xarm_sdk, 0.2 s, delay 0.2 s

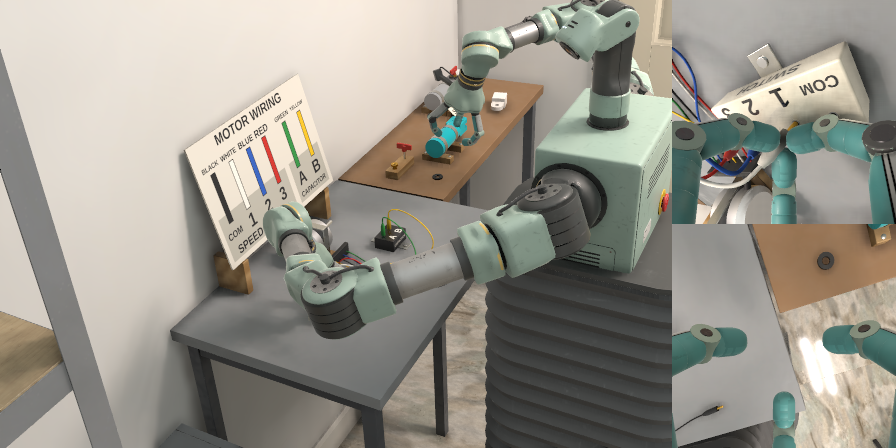R 464 -338 190, 33 -10 -94, -70 -69 -17, 60, tips 0 -37 139, 33 19 140, -33 19 139. L 532 166 46, 1 -41 -91, 0 91 -41, 7, tips 0 11 132, 10 -6 133, -11 -6 133. Base. Camera -302 1339 1076, 48 -71 -52, -86 -51 -9
right.set_servo_cartesian([464.4, -338.5, 190.3, -169.5, -17.1, -48.3])
right.set_gripper_position(356)
right.move_thumb(0.0, -37.0, 138.7)
right.move_index(33.3, 19.3, 139.9)
right.move_middle(-32.7, 19.0, 139.3)
left.set_servo_cartesian([531.8, 166.3, 45.5, -155.5, 0.2, -179.6])
left.set_gripper_position(44)
left.move_thumb(0.0, 10.8, 131.6)
left.move_index(10.2, -6.1, 132.9)
left.move_middle(-10.8, -6.1, 132.7)
base.move(0.0, 0.0, 0.0)

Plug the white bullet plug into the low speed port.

right.set_servo_cartesian([464.6, -338.2, 190.2, -169.5, -17.1, -48.3])
right.move_thumb(0.0, -37.3, 138.9)
right.move_index(33.1, 19.2, 140.0)
right.move_middle(-32.6, 19.3, 139.7)
left.set_servo_cartesian([531.3, 172.7, 43.8, -163.8, 0.1, -179.7])
left.set_gripper_position(0)
left.move_thumb(0.0, 10.2, 131.0)
left.move_index(5.0, -2.8, 129.8)
left.move_middle(-5.7, -3.6, 129.6)
base.move(0.0, 0.2, 0.0)
